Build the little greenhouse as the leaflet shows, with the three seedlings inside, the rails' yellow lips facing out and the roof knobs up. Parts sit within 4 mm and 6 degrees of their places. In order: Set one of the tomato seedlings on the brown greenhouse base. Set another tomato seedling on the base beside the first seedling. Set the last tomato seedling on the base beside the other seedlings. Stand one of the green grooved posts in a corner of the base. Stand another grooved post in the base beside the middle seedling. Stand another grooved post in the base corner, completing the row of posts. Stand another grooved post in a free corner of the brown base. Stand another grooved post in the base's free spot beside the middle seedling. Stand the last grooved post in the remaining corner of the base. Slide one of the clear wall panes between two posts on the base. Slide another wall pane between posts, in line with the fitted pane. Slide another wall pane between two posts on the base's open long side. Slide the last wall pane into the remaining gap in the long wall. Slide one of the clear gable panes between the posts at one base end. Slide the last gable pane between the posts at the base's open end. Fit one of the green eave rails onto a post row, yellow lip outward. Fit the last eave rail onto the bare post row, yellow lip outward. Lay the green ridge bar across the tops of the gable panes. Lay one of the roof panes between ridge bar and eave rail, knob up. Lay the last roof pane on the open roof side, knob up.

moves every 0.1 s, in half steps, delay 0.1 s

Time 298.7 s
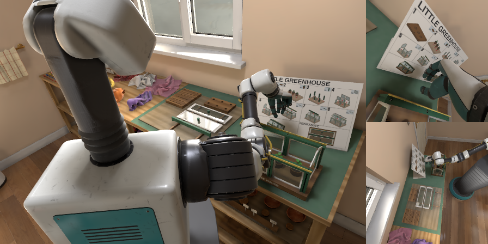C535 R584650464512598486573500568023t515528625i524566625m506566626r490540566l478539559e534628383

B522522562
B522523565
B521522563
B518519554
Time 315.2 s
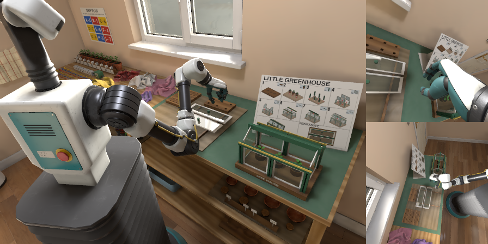C535 R522640490501600501592498539026t515526624i523567625m506567626r490540566l479539559e480644421

hold
hold
hold
hold
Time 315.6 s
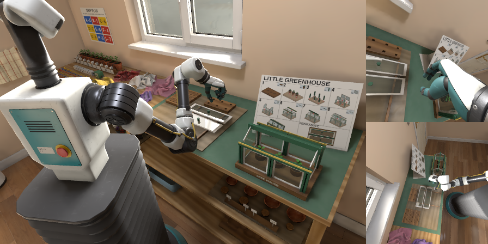C535 R521640492501600501592498539026t515526624i523567625m506567626r490540566l479539560e480644422

hold
R484516515500508500500
R474536528500518500500
R464552541500526500500
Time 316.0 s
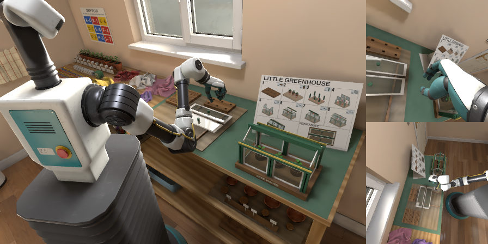C535 R520643493501600501594499535026t515526624i523567625m506567626r490540566l479539560e473645426

R459560548500530500500
R456568553500532500500
R454570555500534500500
R454568555500534500500
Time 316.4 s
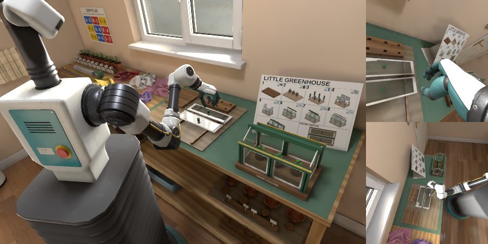C535 R513655503501600500599499516026t515526624i523567625m506567626r490540566l479539560e461645433

R454570555500534500500
R457566552500532500500
R459562548500530500500
R466550540500524500500
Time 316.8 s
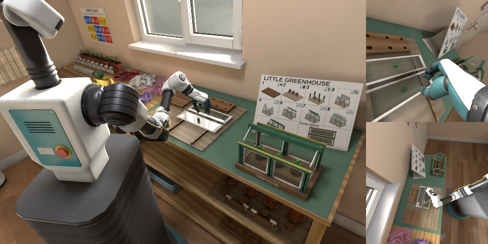C535 R503671514500600499600500491026t515526624i523567625m506567626r490540566l479539560e451640443

R472538530501518502500
R486518514503510500500
hold
hold
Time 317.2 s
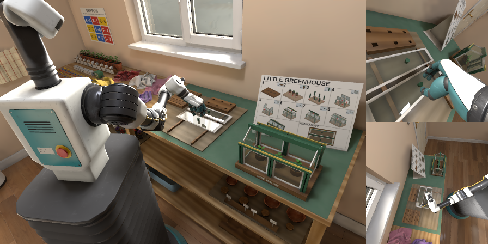C535 R498679521500600500597500477026t515526624i523567625m506567626r490540566l479539560e449633450

R499496498500500500500
hold
hold
R499512498
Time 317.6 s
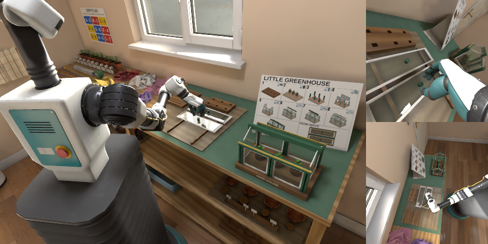C535 R498679521500600500597500477026t515526624i523567625m506567626r490540566l479539560e449633450

R499528496
R499534496
R499526498
R499514498
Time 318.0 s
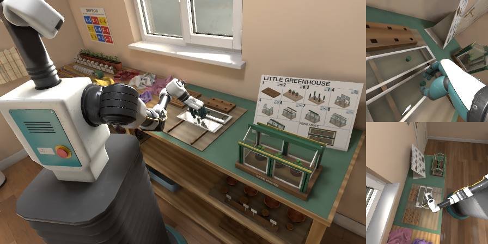C535 R498686521500600500597500477026t515526624i523567625m506567626r490540566l479539560e449633450

hold
R498496497
Rt500505500i500495500m500495500
hold
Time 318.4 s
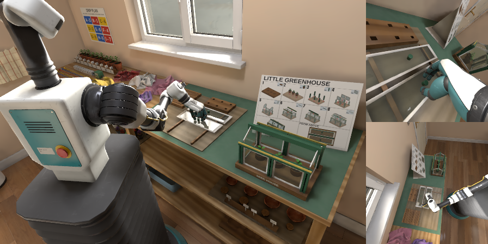C535 R498687521500600500597500477026t515526624i523567625m506567626r490540566l479539560e449633450

Rt500505500i500495500m500494500
Rt500504500i500495500m500494500
Rt500504500i500495500m500494500
Rt500504500i500495500m500494500
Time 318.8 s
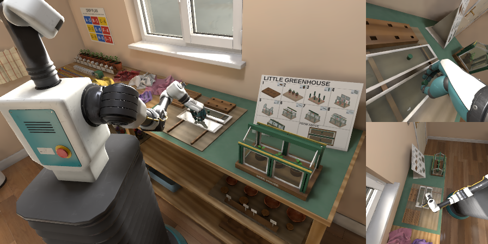C535 R498687521500600500597500477013t515532624i524560626m506559626r490540566l479539560e449634450

Rt500499500i500494500
Rt500499500i500494500m500499499
Rt501506498i500498499m500497498
Rt501513496i499498498m500495497r500501498l500501498
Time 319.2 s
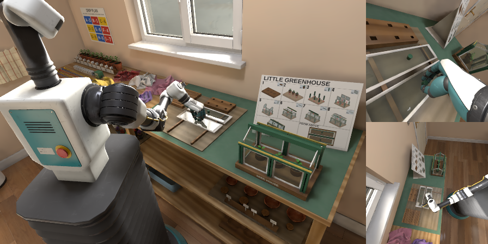C535 R498687521500600500597500477010t515531625i524555626m506556626r490540566l479539560e449634450

Rt501514496r500500497l501500497
Ri499497498r500500497l501501497
Rt500510498i499496499r500500497l501501497
Rm499494498r500500497
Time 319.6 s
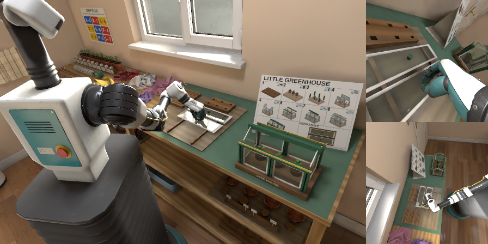C535 R498687521500600500597500477007t515535624i524556625m507556625r490540563l479539557e449634450

Rr500500497l500500498
R497492500
R499478498r500501497l500500498
R499456498
